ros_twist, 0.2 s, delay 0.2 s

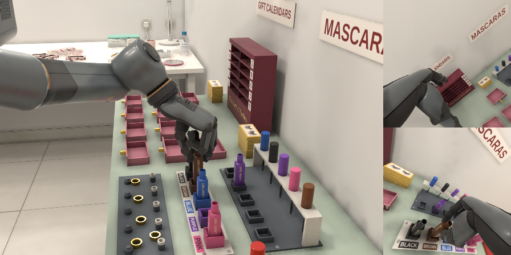R 541 -224 84, 3 -1 -100, 94 -34 3, 5, tips 16 31 123, 25 60 125, 6 45 63, -13 42 57. L 543 114 392, 0 0 -100, -100 0 0, 96, tips 17 13 122, 29 -106 123, 6 -107 125, -18 -107 121. Base. Camera 442 -925 448, 11 91 -39, 99 -12 0

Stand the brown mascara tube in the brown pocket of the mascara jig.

right_twist: {linear: {x: 0.001, y: -0.001, z: -0.035}, angular: {x: 0.00, y: 0.00, z: 0.00}}
right_gripper: {position: 0.000}
right_thumb: {thumb_x: 0.000, thumb_y: 0.000, thumb_z: 0.000}
right_index: {index_x: 0.000, index_y: -0.006, index_z: 0.000}
right_middle: {middle_x: 0.000, middle_y: 0.000, middle_z: 0.000}
right_ring: {ring_x: -0.001, ring_y: 0.006, ring_z: -0.005}
left_twist: {linear: {x: 0.000, y: 0.000, z: 0.000}, angular: {x: 0.00, y: 0.00, z: 0.00}}
left_gripper: {position: 0.096}
left_thumb: {thumb_x: 0.000, thumb_y: 0.000, thumb_z: 0.000}
left_index: {index_x: 0.000, index_y: 0.000, index_z: 0.000}
left_middle: {middle_x: 0.000, middle_y: 0.000, middle_z: 0.000}
left_ring: {ring_x: 0.000, ring_y: 0.000, ring_z: 0.000}
cmd_vel: {linear: {x: 0.000, y: 0.000}, angular: {z: 0.00}}
